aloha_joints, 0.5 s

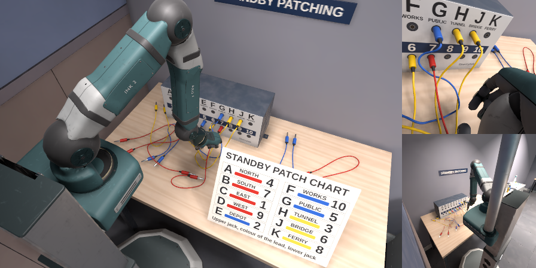R joints 25 53 132 -36 29, 436 -146 119, 9 28 -96, 66 -74 -15, 14, tips 17 27 106, 17 67 108, 6 43 74. Torso joints 792. Base. Camera -149 -433 963, 58 30 -76, 42 -91 -5
[0.443, 0.931, 2.300, -0.633, 0.499, 0.14, 0.017, 0.027, 0.106, 0.017, 0.067, 0.108, 0.006, 0.043, 0.074, 0.792, 0.000, 0.000, 0.000]

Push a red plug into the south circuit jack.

[0.456, 1.069, 2.347, -0.883, 0.144, 0.16, 0.017, 0.026, 0.106, 0.017, 0.068, 0.108, 0.006, 0.043, 0.075, 0.792, 0.000, 0.000, 0.000]
